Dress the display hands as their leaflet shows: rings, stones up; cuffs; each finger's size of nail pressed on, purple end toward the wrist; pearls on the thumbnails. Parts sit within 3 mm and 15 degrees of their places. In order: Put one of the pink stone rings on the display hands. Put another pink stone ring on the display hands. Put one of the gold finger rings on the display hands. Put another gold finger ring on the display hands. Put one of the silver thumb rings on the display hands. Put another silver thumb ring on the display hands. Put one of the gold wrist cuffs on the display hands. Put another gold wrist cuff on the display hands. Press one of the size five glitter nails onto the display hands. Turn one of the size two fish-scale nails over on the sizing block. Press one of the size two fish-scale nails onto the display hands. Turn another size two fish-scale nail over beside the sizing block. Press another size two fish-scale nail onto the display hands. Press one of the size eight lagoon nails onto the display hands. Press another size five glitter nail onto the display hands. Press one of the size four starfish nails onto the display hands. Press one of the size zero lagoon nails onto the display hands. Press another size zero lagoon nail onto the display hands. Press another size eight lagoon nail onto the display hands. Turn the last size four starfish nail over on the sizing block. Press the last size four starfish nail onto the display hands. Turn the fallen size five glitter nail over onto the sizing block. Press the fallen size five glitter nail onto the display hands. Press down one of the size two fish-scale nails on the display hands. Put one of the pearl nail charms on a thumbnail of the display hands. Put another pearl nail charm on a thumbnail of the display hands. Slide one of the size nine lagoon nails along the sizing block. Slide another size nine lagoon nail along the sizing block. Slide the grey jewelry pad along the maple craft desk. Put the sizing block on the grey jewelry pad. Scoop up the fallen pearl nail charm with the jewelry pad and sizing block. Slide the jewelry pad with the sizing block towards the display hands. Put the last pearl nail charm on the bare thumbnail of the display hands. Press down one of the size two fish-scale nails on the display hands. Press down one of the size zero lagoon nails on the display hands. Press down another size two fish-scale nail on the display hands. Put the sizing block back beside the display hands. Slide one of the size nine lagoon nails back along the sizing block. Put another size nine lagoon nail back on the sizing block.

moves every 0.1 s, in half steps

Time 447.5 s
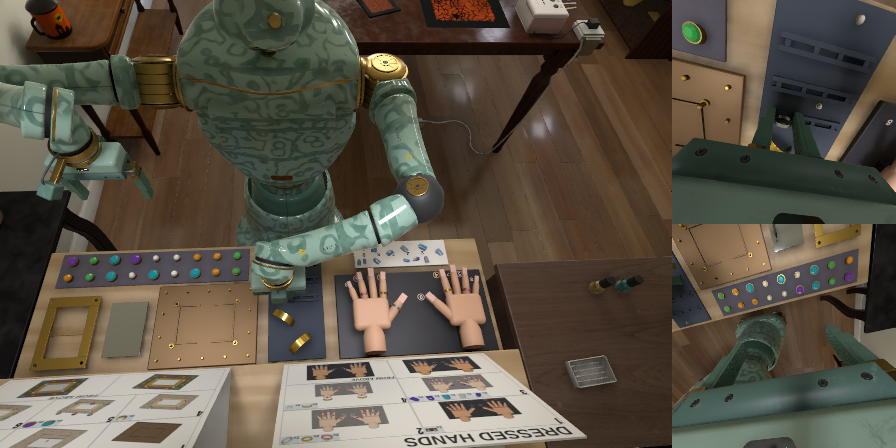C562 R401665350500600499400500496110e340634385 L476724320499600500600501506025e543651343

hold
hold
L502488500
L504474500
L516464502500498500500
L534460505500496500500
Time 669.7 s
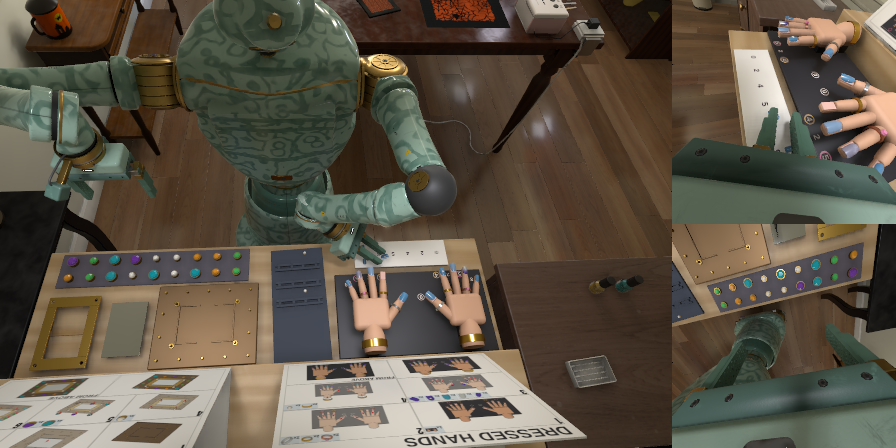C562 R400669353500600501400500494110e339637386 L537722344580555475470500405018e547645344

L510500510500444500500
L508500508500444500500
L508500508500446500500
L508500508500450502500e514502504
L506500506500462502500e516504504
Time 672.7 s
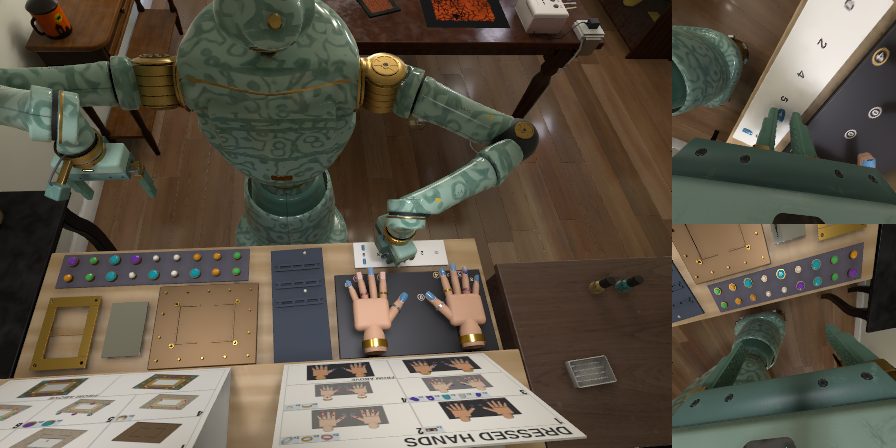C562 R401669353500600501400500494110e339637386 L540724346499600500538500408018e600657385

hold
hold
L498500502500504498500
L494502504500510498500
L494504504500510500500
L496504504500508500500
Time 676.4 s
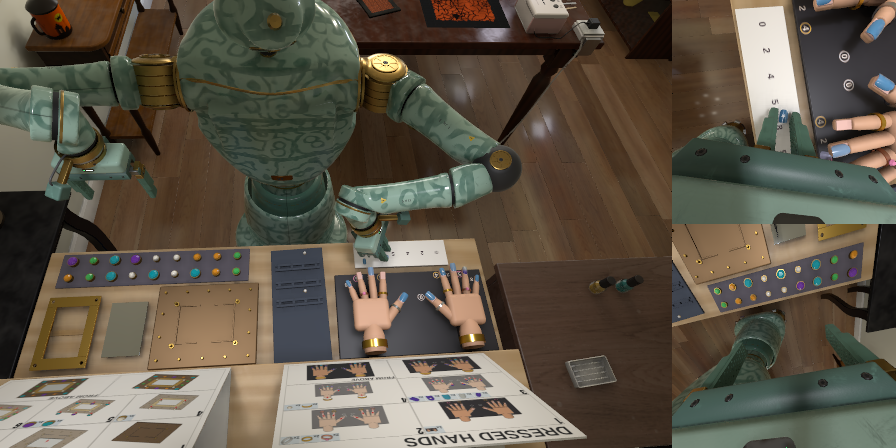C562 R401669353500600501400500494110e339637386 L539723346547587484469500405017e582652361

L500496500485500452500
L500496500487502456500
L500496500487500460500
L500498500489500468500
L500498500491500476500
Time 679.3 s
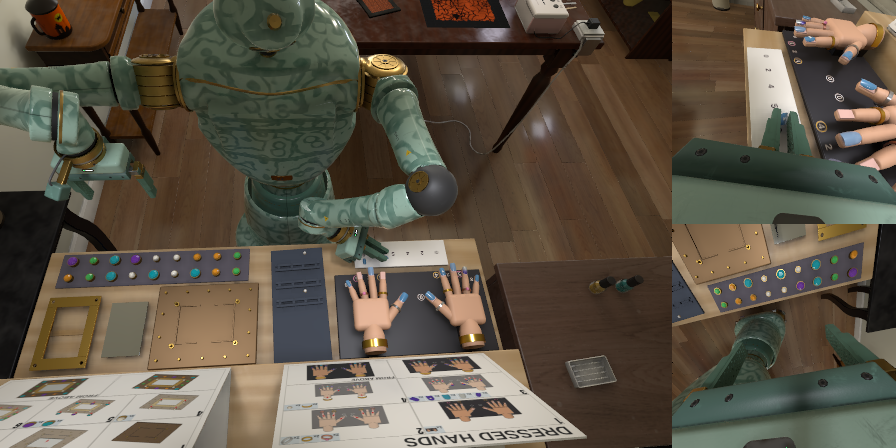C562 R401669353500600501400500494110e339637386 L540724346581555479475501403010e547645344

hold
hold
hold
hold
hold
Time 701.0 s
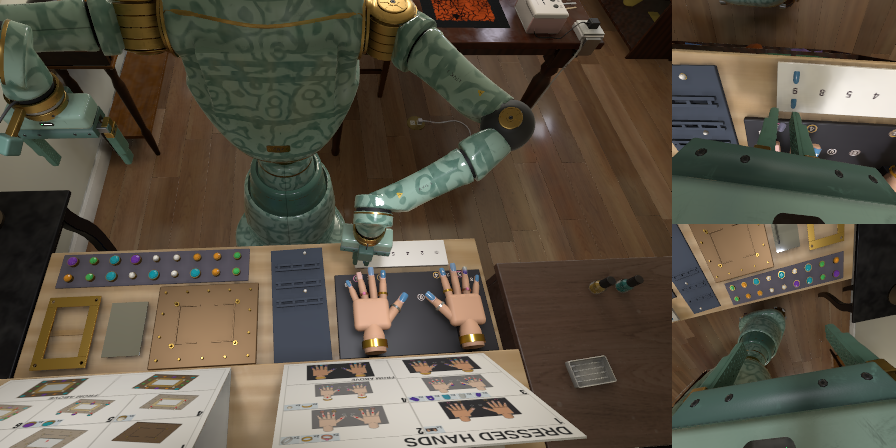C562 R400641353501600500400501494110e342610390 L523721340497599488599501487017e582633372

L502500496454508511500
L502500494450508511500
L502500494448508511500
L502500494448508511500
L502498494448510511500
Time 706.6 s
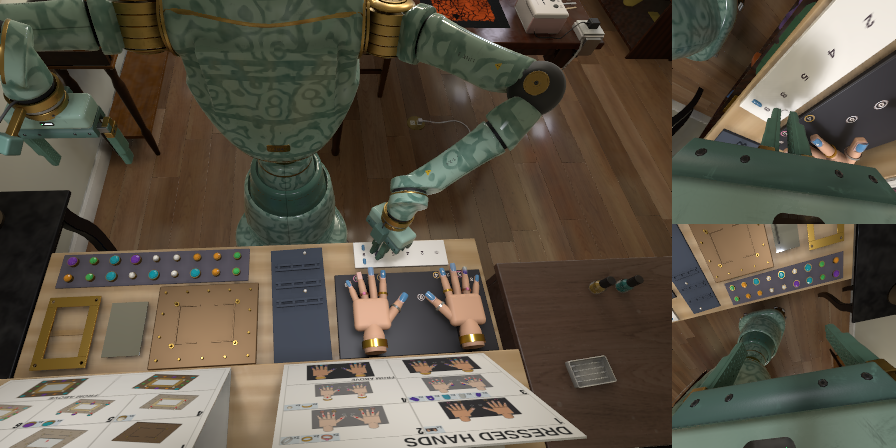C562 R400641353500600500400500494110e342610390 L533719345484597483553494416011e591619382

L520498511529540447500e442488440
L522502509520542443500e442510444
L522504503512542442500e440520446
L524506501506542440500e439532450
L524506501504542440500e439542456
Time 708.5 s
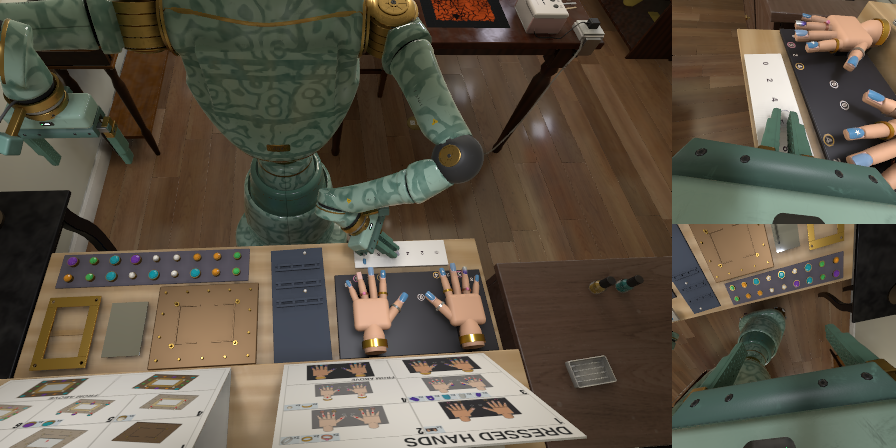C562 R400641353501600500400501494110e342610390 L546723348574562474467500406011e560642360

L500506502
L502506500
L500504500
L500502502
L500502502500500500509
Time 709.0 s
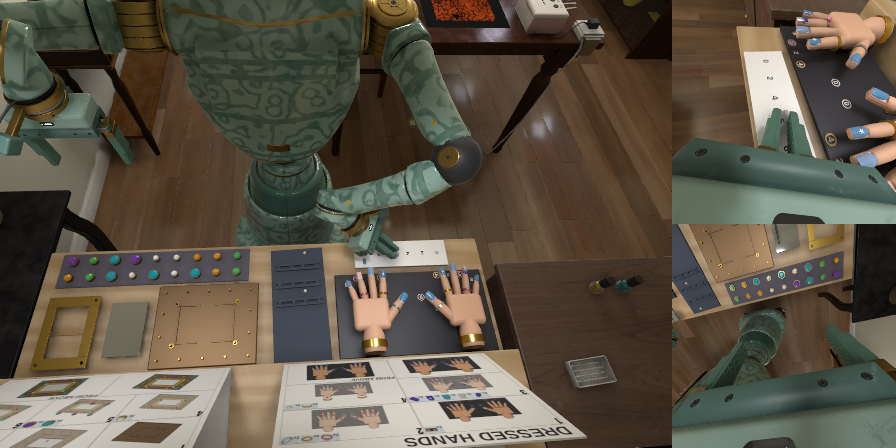C562 R400641353501600500400501494110e342610390 L546724348574562474467500406011e560643360

hold
hold
L500498500
hold
hold
hold
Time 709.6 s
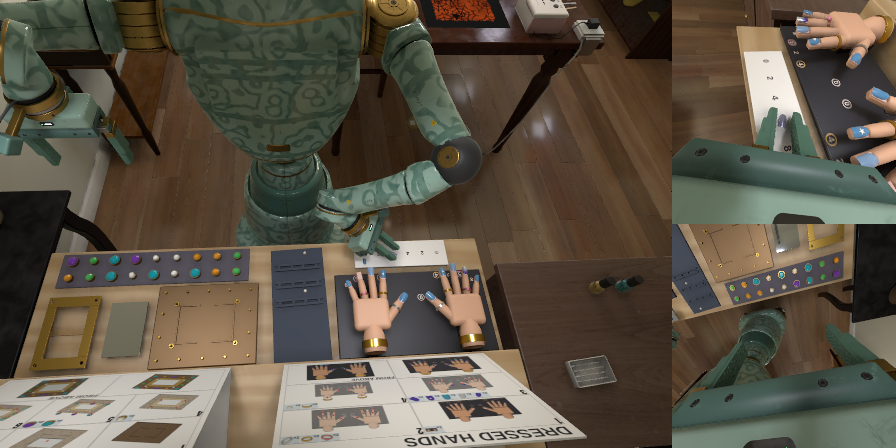C562 R400641353501600500400501494110e342610390 L546724348574562474467500406020e560643360

L500490500500498504500
L500482502500492512500
L500486502503474530500
L500492502503460546504
L500494500502450554500
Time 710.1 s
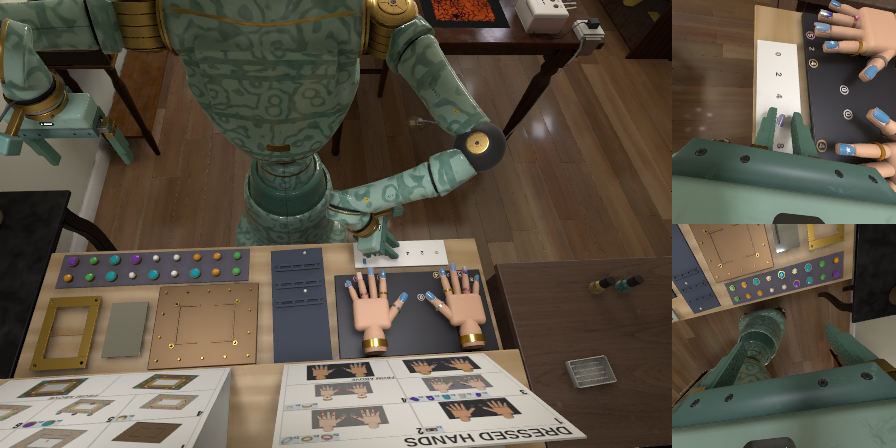C562 R400641353501600500400501494110e342610390 L545721348559580490489496401024e571639365

L498496500500446554500
L498498500493440548500
L498500500489434540500
L500500502487432534500
L500500502487430530500
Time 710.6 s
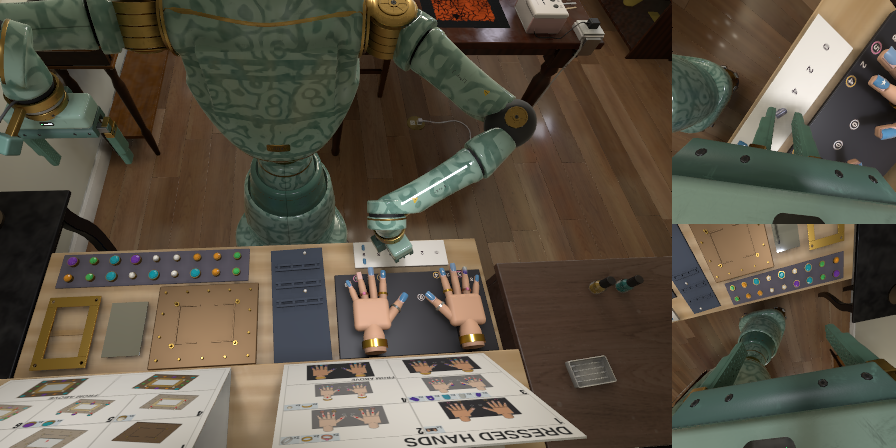C562 R400641353501600500400501494110e342610390 L545721348523597506549494413024e587638378

L498502502485430526500
L498502500485430522500
L500502502487432518500
L502502502488440516500
L500500500490456512500
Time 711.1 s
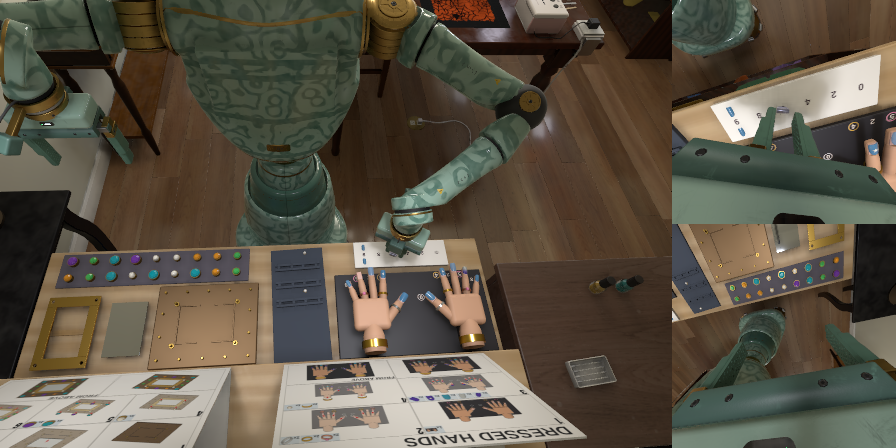C562 R400641353501600500400501494110e342610390 L545721348501600501591499459024e595638389

L500500502494474506500
L500500502498488504500
hold
hold
hold
hold
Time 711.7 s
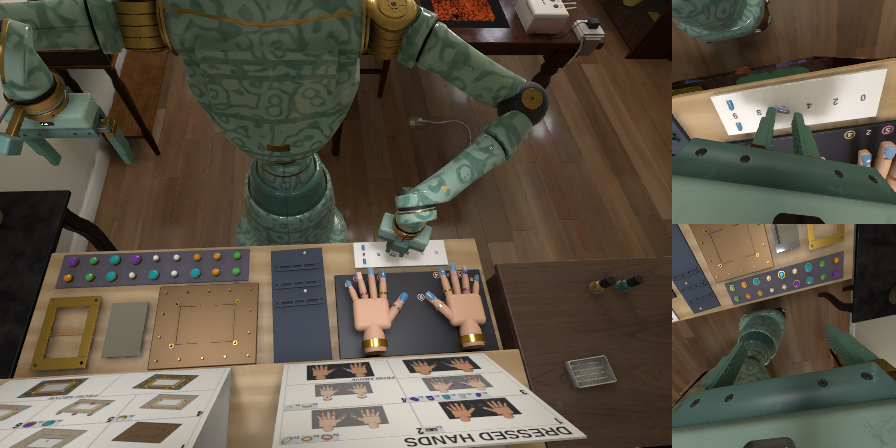C562 R400641353501600500400501494110e342610390 L545721348499600500594501467024e597638391

L498504500500502498500
L498512500
L500516502500504500500
L500518502
L498514502
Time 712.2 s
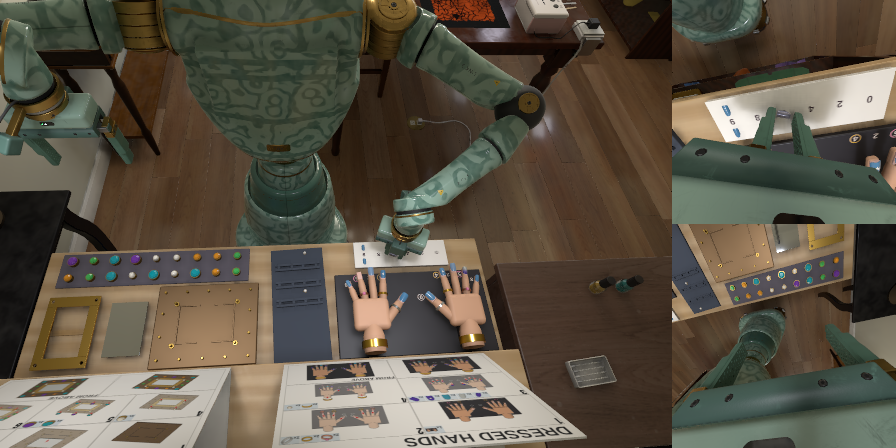C562 R401641353500600500400501494110e342610390 L545725348499600500593501465024e596640390

L498510500
hold
hold
L500500502500500500496
hold
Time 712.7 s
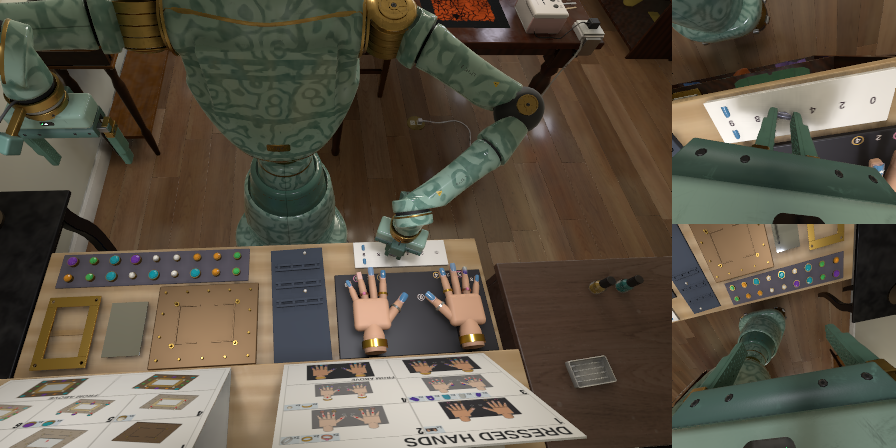C562 R400641353501600500400501494110e342610390 L544726348499600500593501465019e595640390

hold
hold
L500500500500500500497
hold
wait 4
L500490500
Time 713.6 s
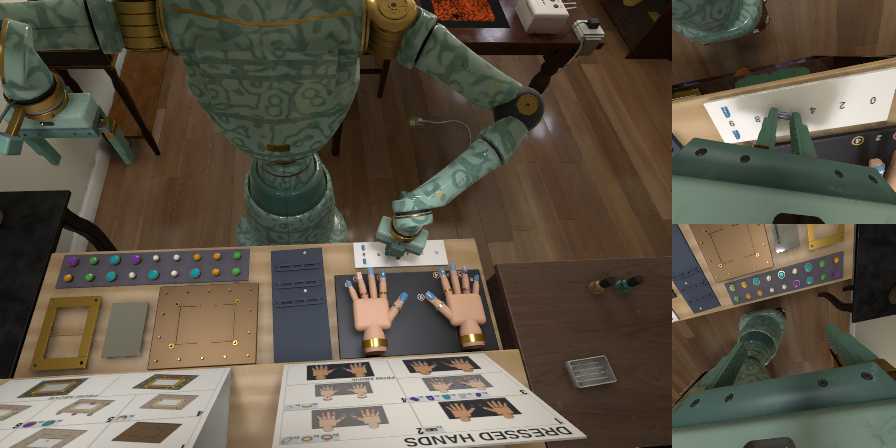C562 R400641353501600500400501494110e342610390 L544726348499600500594501465018e595640390

L500476500500502500500
L498456498498512498500
L492440492498526498500
L476438483498546496500
L459448471496564492500
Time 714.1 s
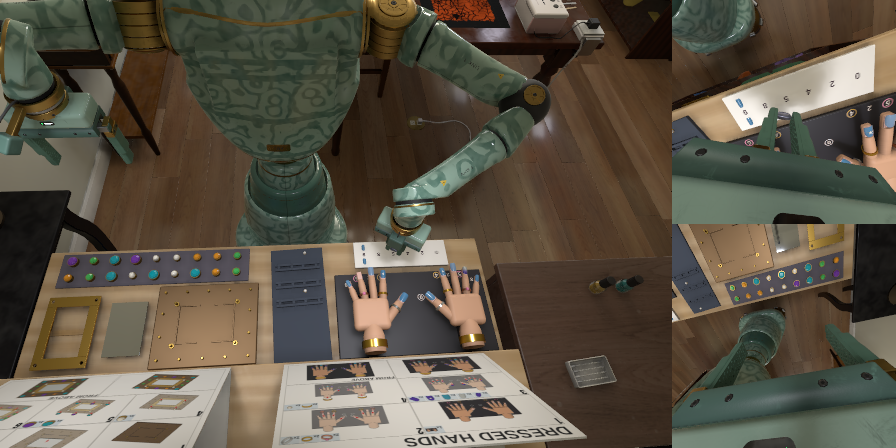C562 R401641353500600500400500494110e342610390 L542714346501600498584498446018e596636389

L447474459494570492500
L441494452492568494500
L441504454492564496500
L445504460492560496500
L455502465494550496500
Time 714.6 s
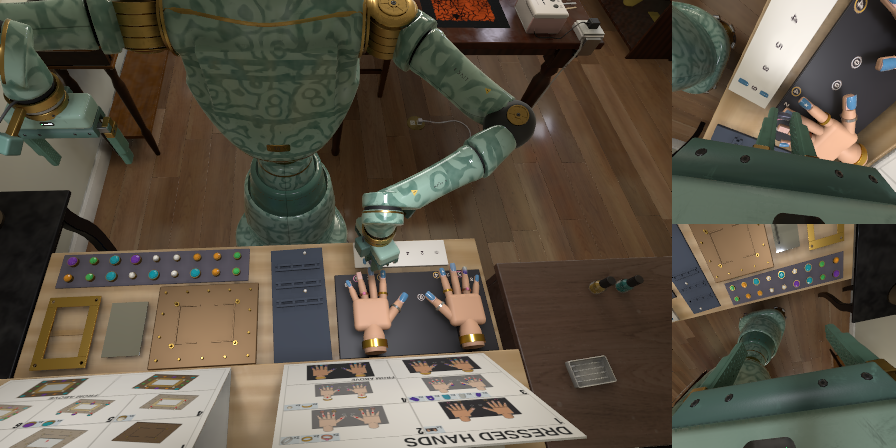C562 R400641353500600500400500494110e342610390 L527711334503599490536489407018e585637376

L467502473496536496500
L478502483496524498500
L486500490496516500500
hold
hold
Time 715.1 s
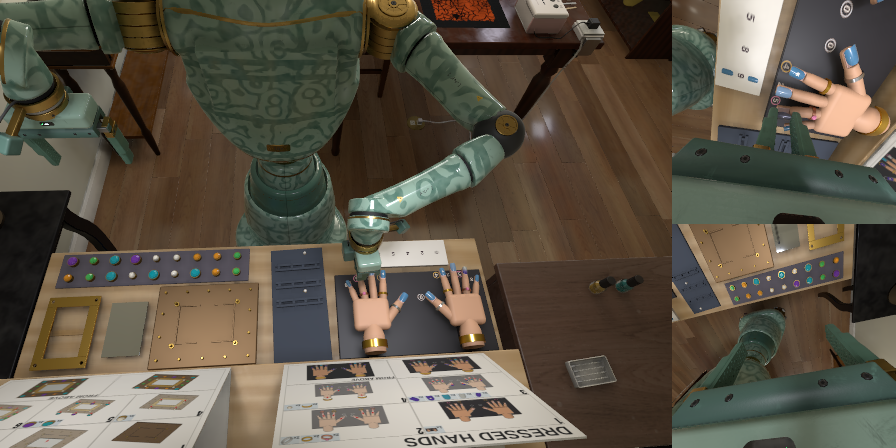C562 R400641353500600500400500494110e342610390 L521711330502599486515486402018e581639372

hold
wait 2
L500506500500498500500
L500514502500496500500
L498516502
L500510500
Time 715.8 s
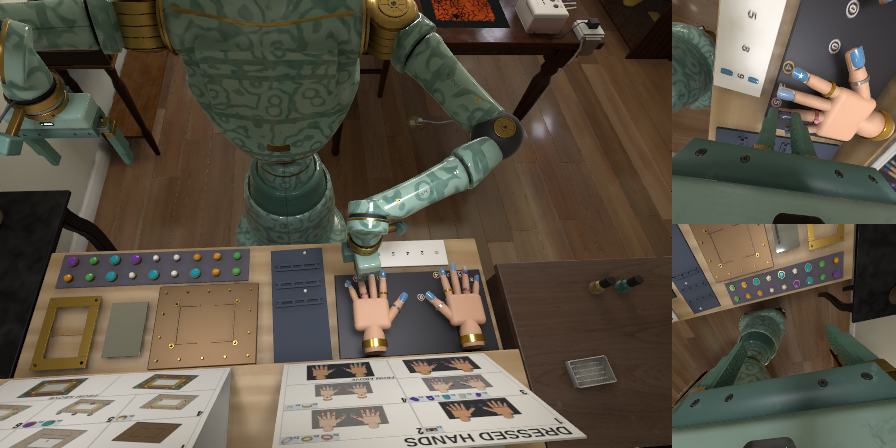C562 R400641353501600500400501494110e342610390 L521714330502599486517486402018e580640372

L500506500
L500502502500500500503
hold
hold
hold
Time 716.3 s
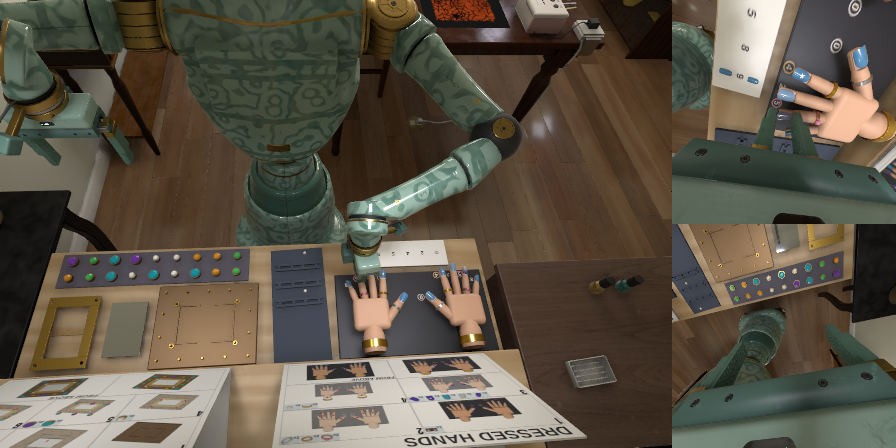C562 R400641353501600500400501494110e342610390 L521715330502599486517486402021e580641372

hold
hold
L500494502506500502500
L500488502514500504500
L500488500518500503500
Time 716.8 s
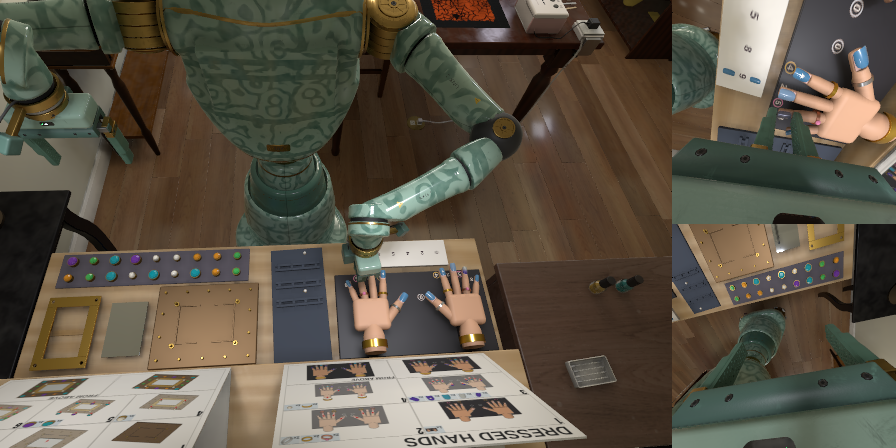C562 R400641353501600500400501494110e342610390 L521714330501600491517491402021e580640372

L500492500518500503500
hold
L498498502504500502500
hold
hold
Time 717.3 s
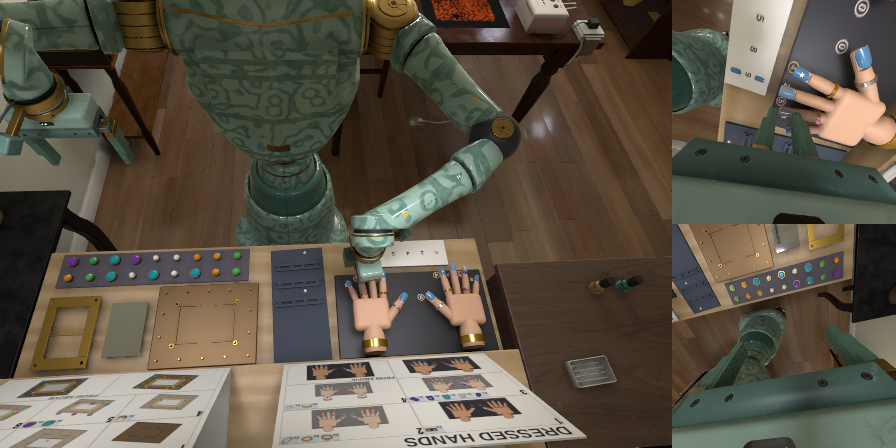C562 R400641353501600500400501494110e342610390 L521713330499600500517500401021e579639371

hold
L502502500
L502502502
hold
hold
L500500500500500498479
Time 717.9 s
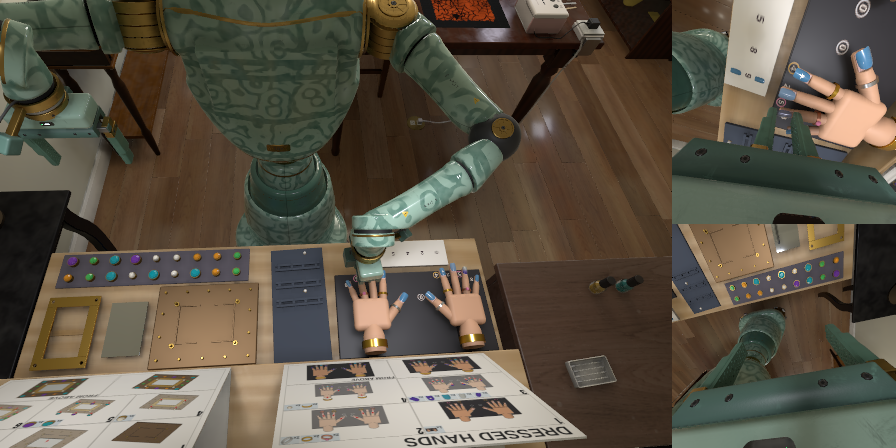C562 R400641353501600500400501494110e342610390 L521713330499600500517500401021e579639371

hold
hold
hold
hold
L500502502
L500506502
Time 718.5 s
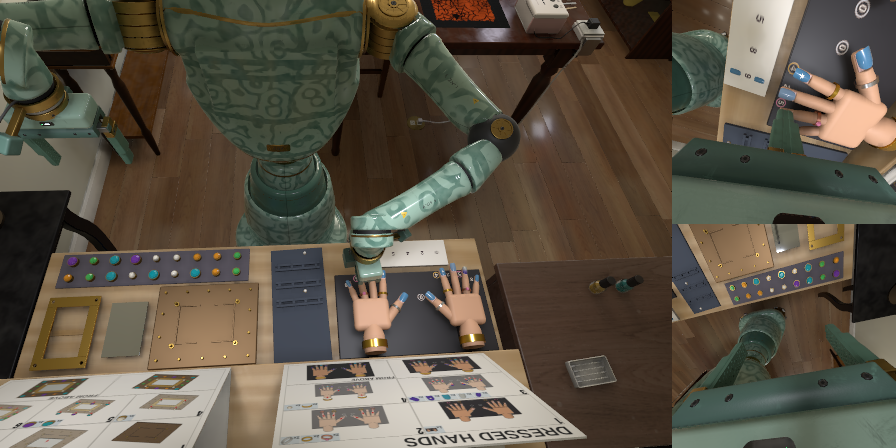C562 R400641353501600500400501494110e342610390 L521713330499600500517500401000e578639370

L500506500
L500506500
hold
hold
hold
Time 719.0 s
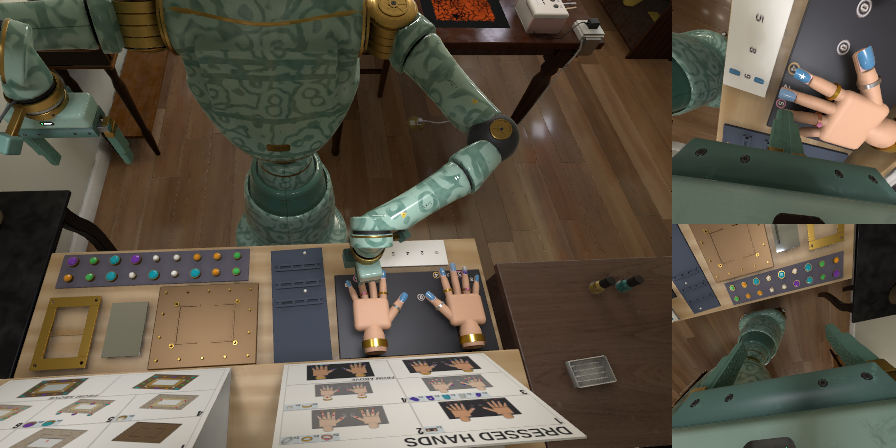C562 R400641353501600500400501494110e342610390 L521714330499600500517500401000e578640370

hold
hold
hold
hold
L502494502
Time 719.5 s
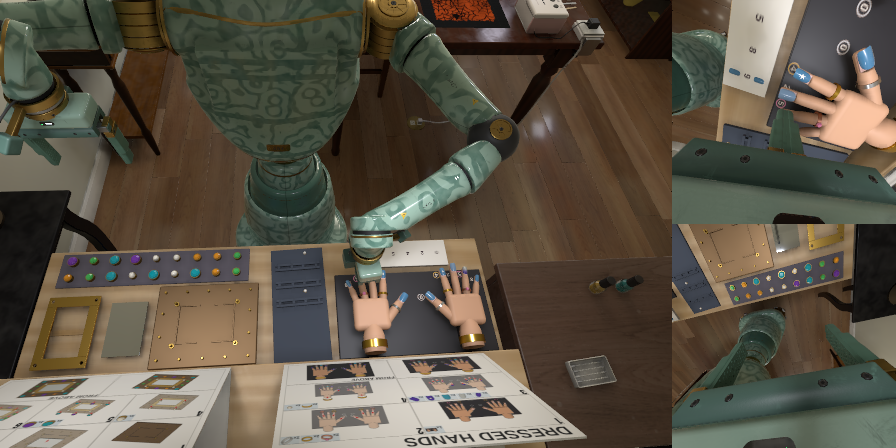C562 R400641353501600500400501494110e342610390 L521714330499600500517500401000e578640370

L506488504
L522488507
L534494511
L530502511
L518508507
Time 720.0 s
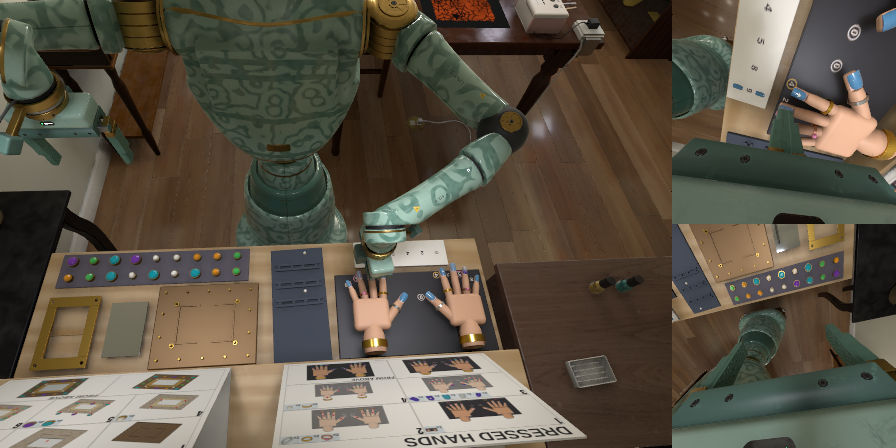C562 R401641353501600500400501494110e342610390 L527713332499600500517500401000e583639374

L508510502
L504508500
hold
hold
hold
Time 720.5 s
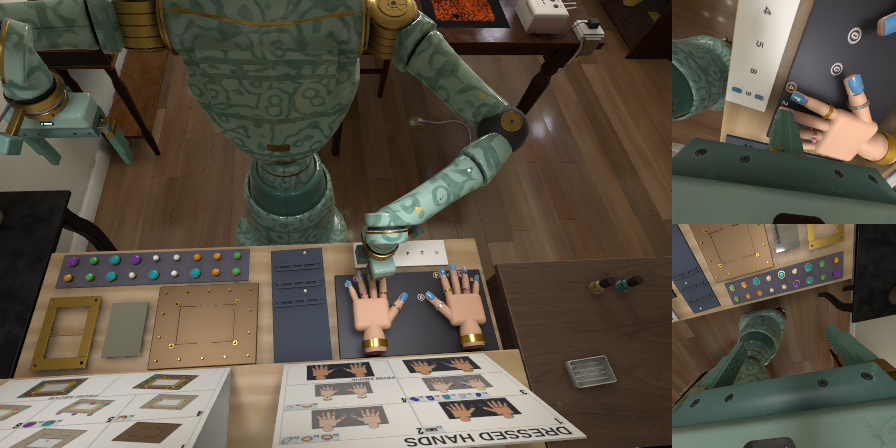C562 R400641353501600500400501494110e342610390 L528714332499600500517500401000e584639375

hold
hold
hold
hold
L500492502
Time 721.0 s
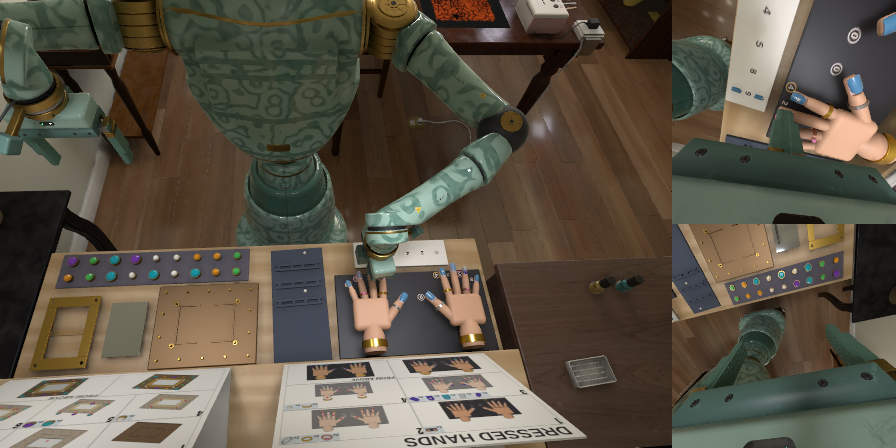C562 R400641353501600500400501494110e342610390 L528714332499600500517500401000e584639375

L494482504500496500514
L472476511500484500500e490482486
L445480524500474500500e477480475
L423486530500462500500
L411494535500456500500
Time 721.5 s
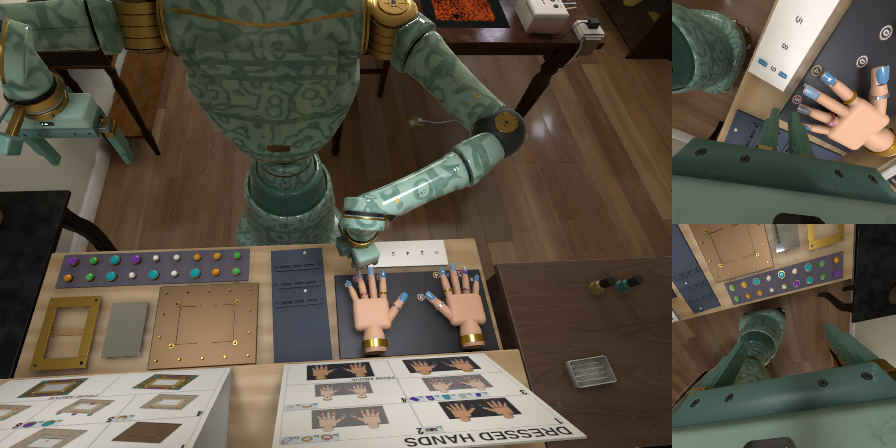C562 R400641353500600500400500494110e342610390 L515709338499600500539500408014e579635370

L405498539500452500500
L407500539500452502500
L415516534500458502500
L429534530500464500500
L449544521500474500500
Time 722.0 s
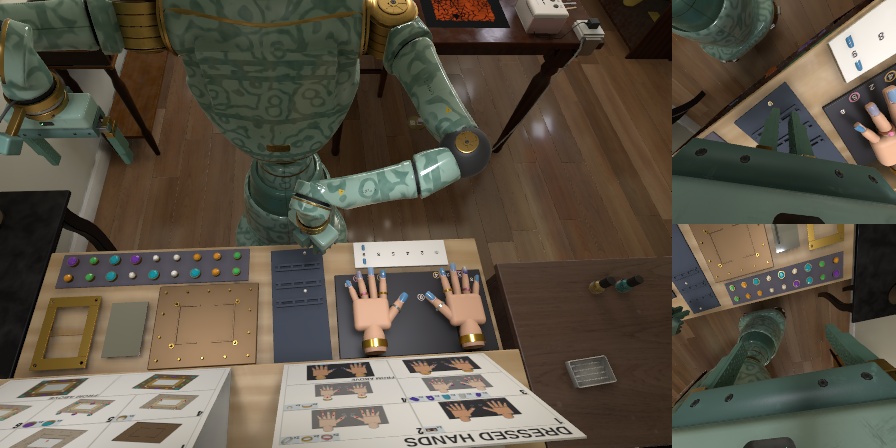C562 R400641353500600500400500494110e342610390 L492714347500600500571500430014e562637360

L466544515500484502500
L480534511500492502500
L488520506500496502500
L496508502
hold
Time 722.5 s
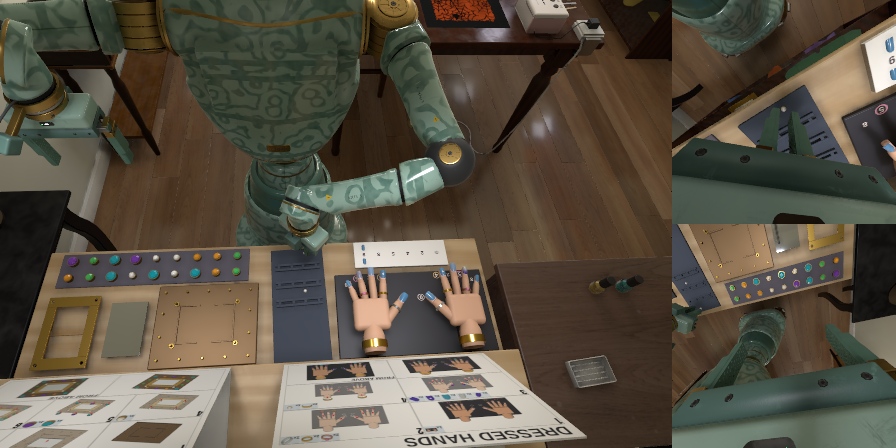C562 R400641353501600500400501494110e342610390 L488721348499600500576501435014e556642359

L500500502500500500500
hold
L500500500
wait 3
L500506502
L500514502
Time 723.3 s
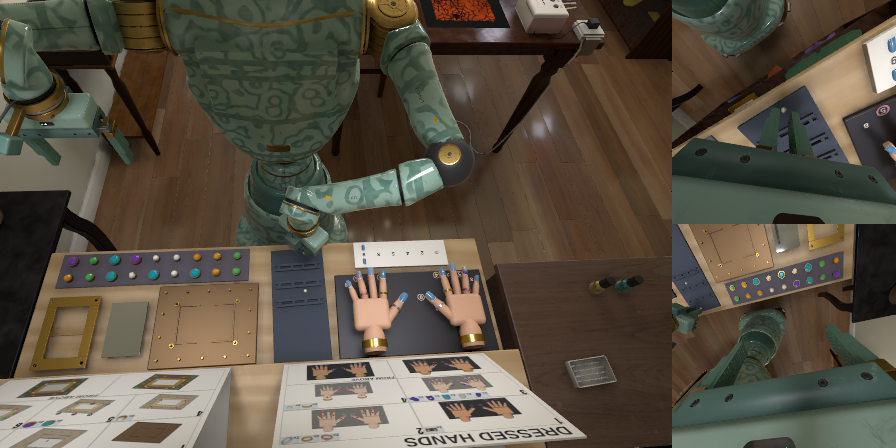C562 R400641353501600500400501494110e342610390 L488722348499600500576501435014e556643359

L500518500
L500518500
L500514500
L500510502
hold
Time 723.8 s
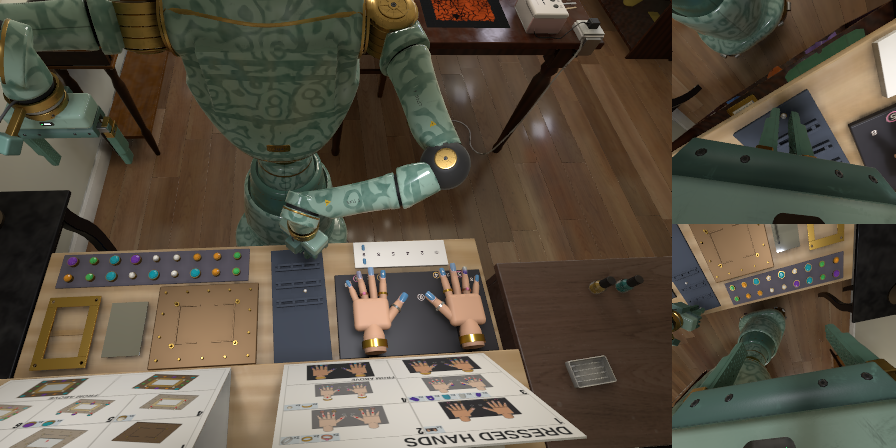C562 R400641353501600500400501494110e342610390 L488726348499600500576501435014e556646359

L500500500
hold
L500500500500500500493
hold
hold
hold
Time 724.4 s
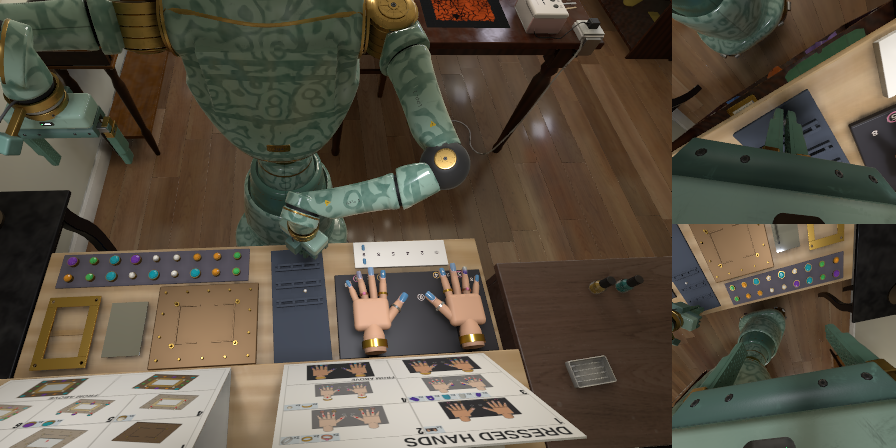C562 R400641353501600500400501494110e342610390 L488726348499600500576501435005e555646359

hold
hold
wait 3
L500498500500500500507
hold
hold
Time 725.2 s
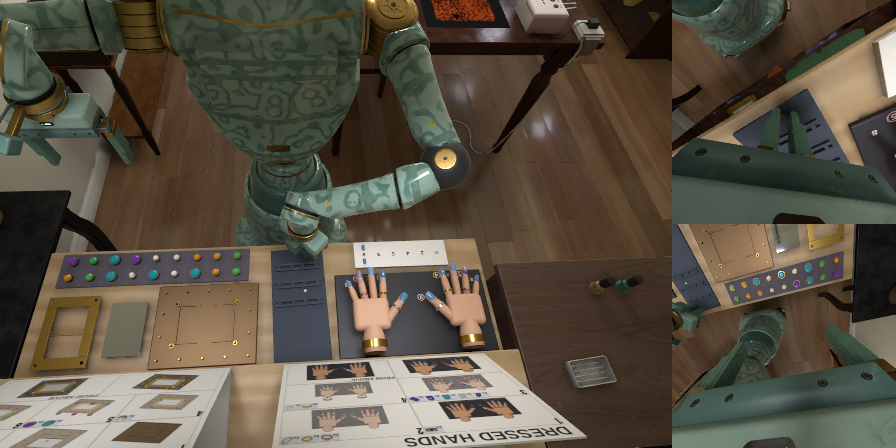C562 R400641353501600500400501494110e342610390 L488726348499600500576501435012e555646359

hold
hold
hold
hold
hold
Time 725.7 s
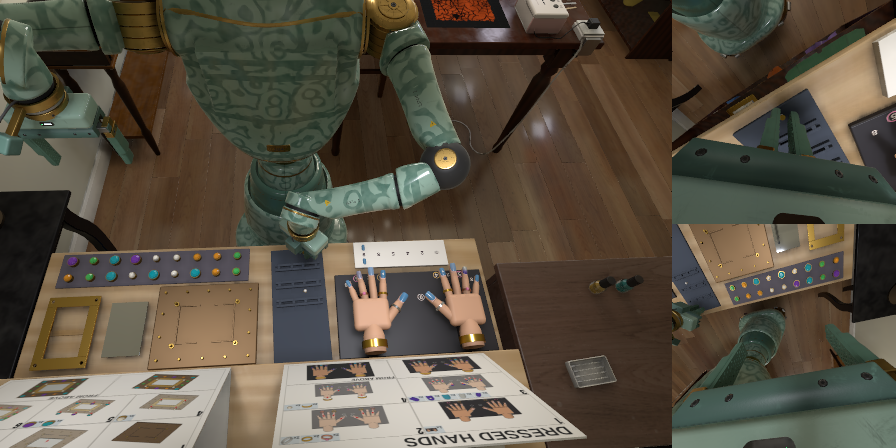C562 R400641353501600500400501494110e342610390 L488726348499600500576501435012e555646359

L498490502
L498482504496498502500
L500484502480496511500
L500492500465494523500
L500496500457492529500
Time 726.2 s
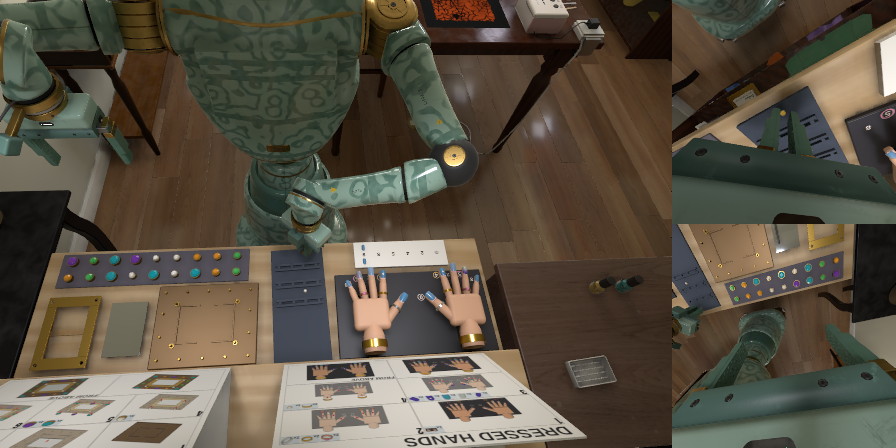C562 R400641353501600500400501494110e342610390 L488723348491599486577498437012e561646362

L500494498455490531500
L498496498453490531500
L498498500453490531500
L500498500453490531500
L500496498451490531500
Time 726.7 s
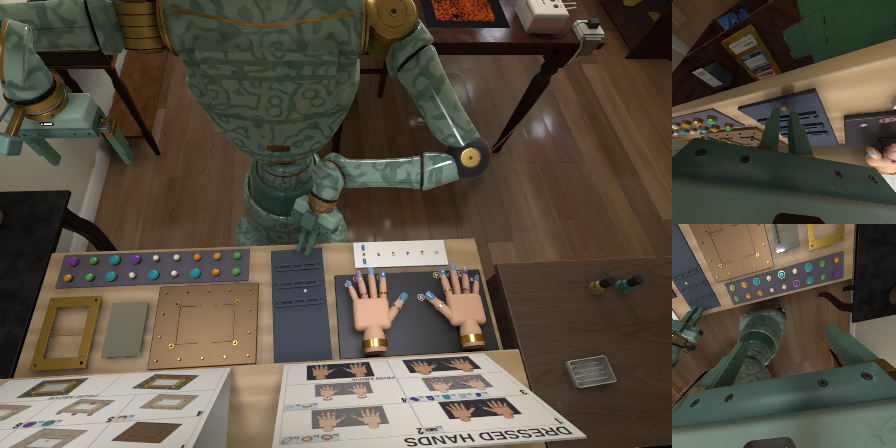C562 R400641353501600500400501494110e342610390 L488722347468578445584496446012e575661376

L500498498451490531500
L500498500451492531500e514554564
L500498502453492531500
L500500502455492529500
L500500502465494521500
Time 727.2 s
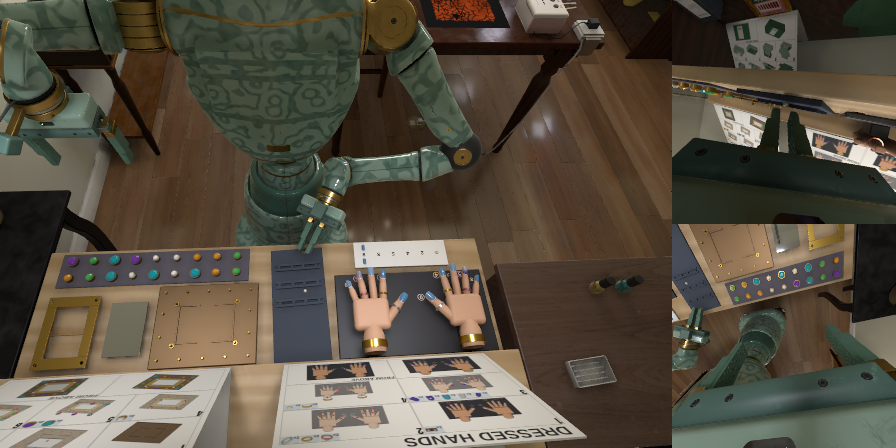C562 R400641353501600500400501494110e342610390 L488722347458536416589499455012e578675393

L500500502476496515500e490522516
hold
hold
hold
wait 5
L500502500
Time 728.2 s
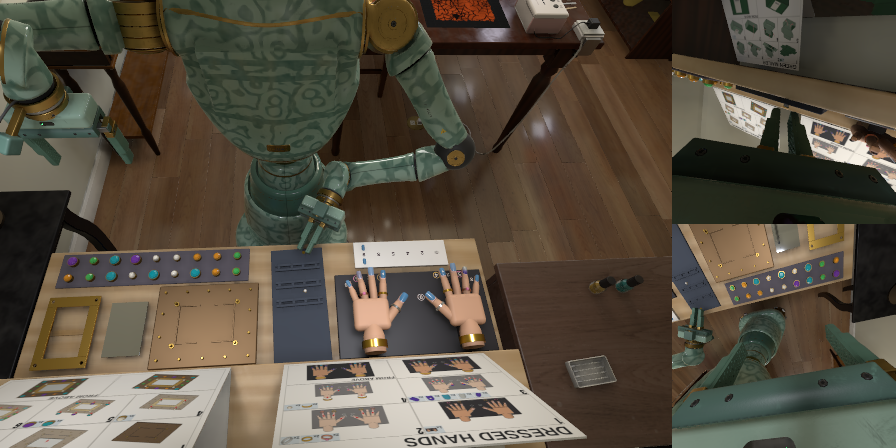C562 R400641353501600500400501494110e342610390 L488722347458524413590500457012e576678395

L500504500
L498506500
L498508500
L500508500
L500506500
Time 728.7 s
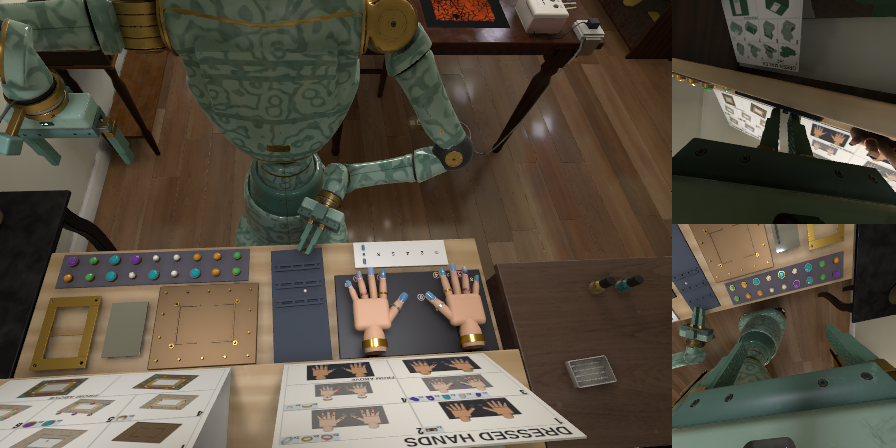C562 R400641353501600500400501494110e342610390 L487724347458524413590500457012e576679395

hold
hold
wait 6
L502500500498500500495
hold
L500500502
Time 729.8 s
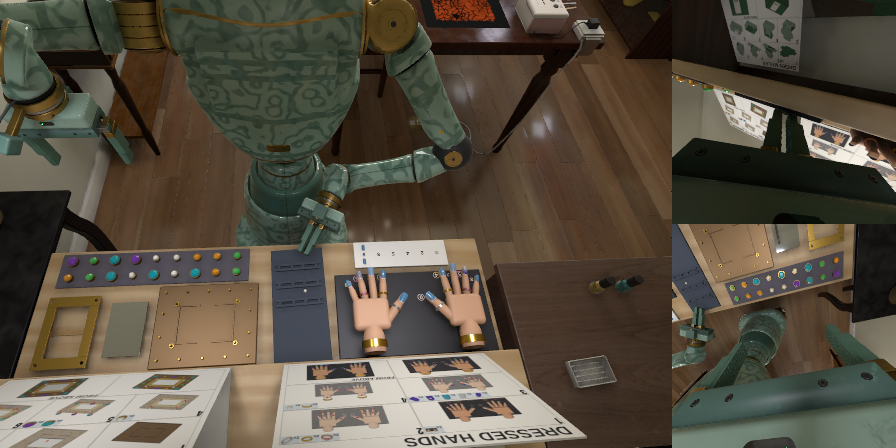C562 R400641353501600500400501494110e342610390 L487724346458524412590500457007e575679395

hold
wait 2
L500494500500500498500
L500488500498502494500
L500482500494504486500
L502478500487508474500
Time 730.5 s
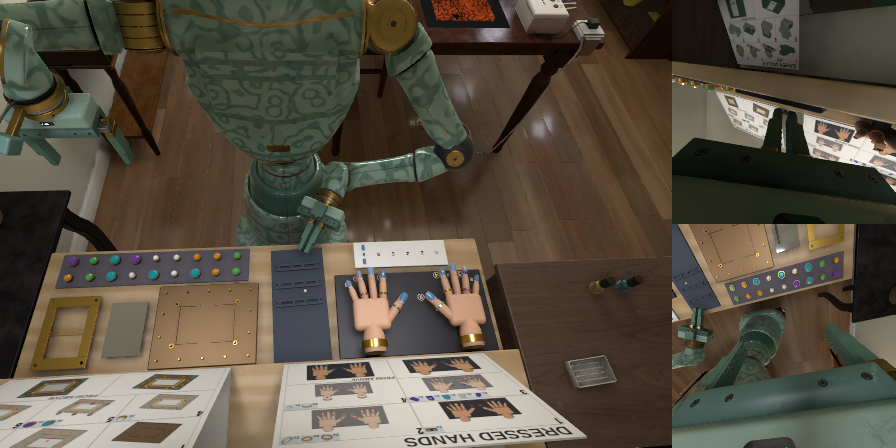C562 R400641353501600500400501494110e342610390 L487721347458524413589491455007e576678394

L502476498479514457500e503478474
L500478498474518443500e499474466
L498484498470520433500e495476466
L500492498466520427500e491478466
L500494498466520427500e487478466
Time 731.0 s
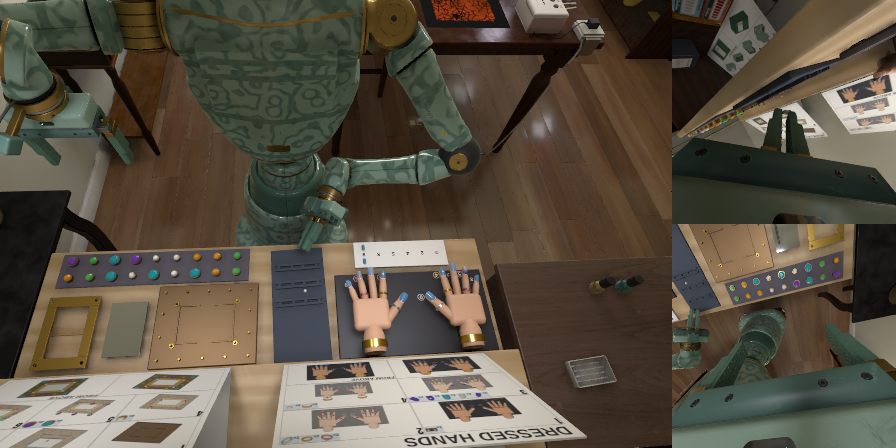C562 R400641353500600500400500494110e342610390 L488717346458526413557433452007e576672386

L500496498466520425500
L500498498466520425500e483480466
L502498498466520425500
L500498498466520425500e485488478
L500498498466520425500
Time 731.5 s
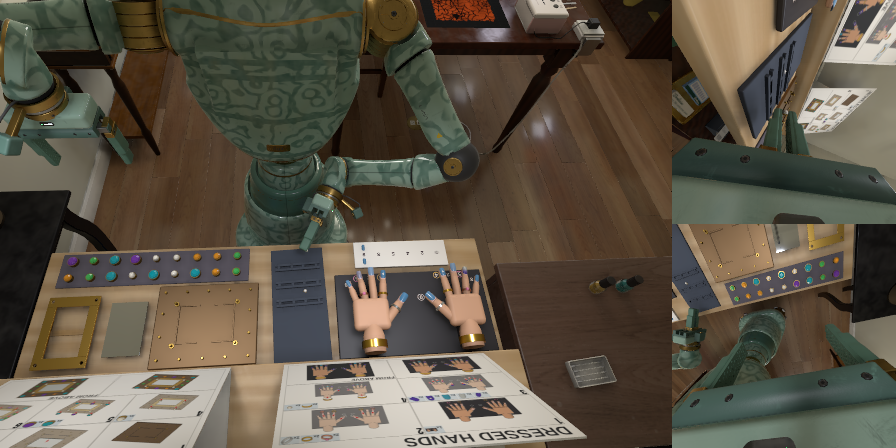C562 R400641353500600500400500494110e342610390 L488717346460528413487404475007e571667378

L500498498466518425500e490500490
L500498498466518423500e492504496
L500498500466518425500e492506498
L500498500464518425500e492506498
L500500500464518425500e490506496
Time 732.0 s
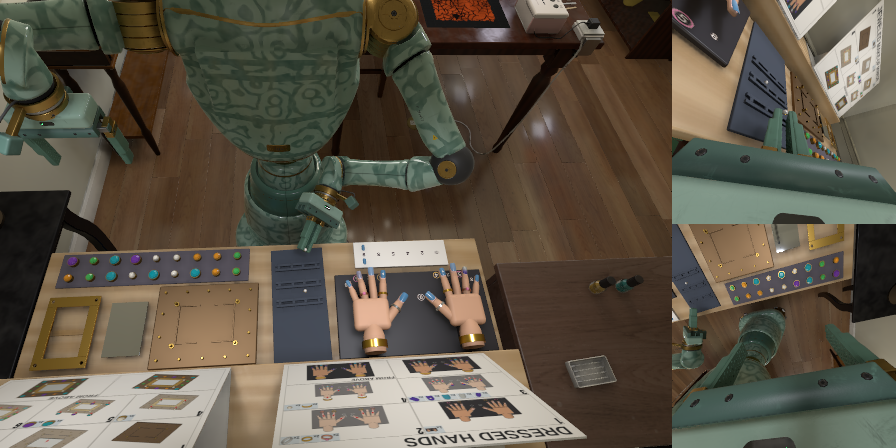C562 R400641353501600500400501494110e342610390 L488717345464526410424436512007e569667377

L502502498466516425500e490508498
L500508498466516431500e492512504
L500514500468516439500e490514506
L500520500477512451500e492514506
L500522500483508466500e494516510
